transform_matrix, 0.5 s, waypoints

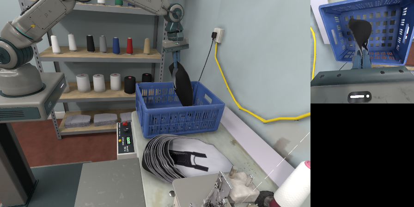R 745 -3 318, 20 0 -98, -98 -4 -20, 2. Camera 466 -766 553, 21 84 -49, 98 -20 7
matrix: 0.040 -0.978 0.205 0.745 -0.999 -0.042 -0.003 -0.003 0.011 -0.205 -0.979 0.318; gripper: 0.002

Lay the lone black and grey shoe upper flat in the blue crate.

matrix: 0.044 -0.975 -0.220 0.659 -0.999 -0.041 -0.020 -0.009 0.010 0.220 -0.975 0.144; gripper: 0.000
